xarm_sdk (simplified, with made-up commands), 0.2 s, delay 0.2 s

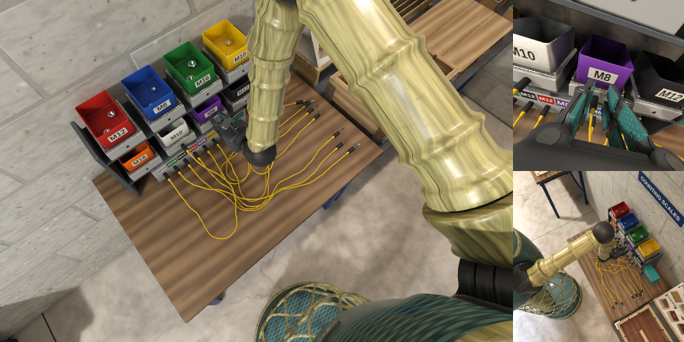R 774 -258 160, 89 -10 -44, -11 -99 -1, 22. Camera 306 33 984, 29 -28 -92, -72 -70 -2
arm.set_servo_cartesian([774.0, -258.5, 160.3, -179.0, -63.9, -7.4])
arm.set_gripper_position(171)

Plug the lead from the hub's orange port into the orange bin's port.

arm.set_servo_cartesian([751.4, -290.2, 183.3, -178.9, -63.9, -16.8])
